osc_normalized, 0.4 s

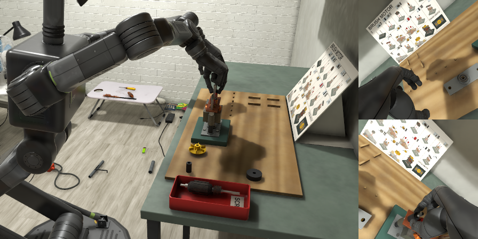R 572 56 156, 3 -1 -100, 98 -19 3, 4, tips 16 33 124, 16 59 125, 6 45 62, -10 43 56, -22 41 51. L 570 311 134, 0 0 -100, -98 19 0, 50, tips 15 -14 124, 23 -80 126, 6 -79 125, -10 -41 66, -22 -39 59. Base. Camera 452 -1085 601, 0 90 -44, 100 1 2

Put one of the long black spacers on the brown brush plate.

[0.001, 0.003, -0.004, 0.000, 0.000, 0.000, 0.82, -0.001, -0.033, 0.006, -0.002, 0.037, 0.006, 0.000, 0.000, 0.000, 0.000, 0.000, 0.000, 0.000, 0.000, 0.000, 0.000, 0.000, 0.000, 0.000, 0.000, 0.000, -0.06, 0.000, 0.000, 0.000, 0.000, 0.000, 0.000, 0.000, 0.000, 0.000, 0.000, 0.000, 0.000, 0.000, 0.000, 0.000, 0.000, 0.000, 0.000]
